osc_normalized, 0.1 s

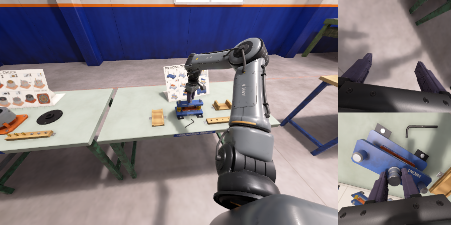R 229 -769 1015, 0 0 -100, 44 90 0, 31. L 503 96 744, 23 -25 -94, -36 -92 16, 94. Base. Head -73 43. Camera 184 -79 1507, 21 -70 -68, -96 -29 0

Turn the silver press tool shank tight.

[0.000, 0.000, -0.002, 0.002, 0.002, 0.326, 0.33, 0.000, 0.000, 0.000, 0.000, 0.000, 0.000, -1.00, 0.000, 0.000, 0.000, 0.000, 0.000]
